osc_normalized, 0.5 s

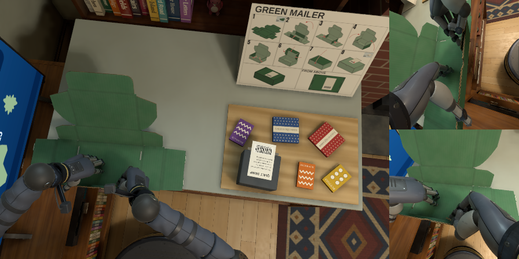R 468 123 218, -22 61 -77, 94 -7 -32, 0, tips 21 44 80, 17 48 125, 6 44 75, -10 40 66, -23 39 60. L 472 245 195, -17 24 -95, -61 73 30, 96, tips 19 27 117, 21 -104 125, 1 -112 123, -12 -107 122, -28 -103 103. Base. Camera 431 -125 1214, 24 3 -97, 12 -99 0

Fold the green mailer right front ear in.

[0.153, -0.110, 0.022, -0.056, -0.185, -0.075, 0.99, 0.000, 0.000, 0.000, 0.000, 0.000, 0.000, 0.000, 0.000, 0.000, 0.000, 0.000, 0.000, 0.000, 0.000, 0.000, 0.000, 0.000, 0.000, 0.000, 0.000, 0.000, -1.00, 0.000, 0.000, 0.000, 0.000, 0.000, 0.000, 0.000, 0.000, 0.000, 0.000, 0.000, 0.000, 0.000, 0.000, 0.000, 0.000, 0.000, 0.000]
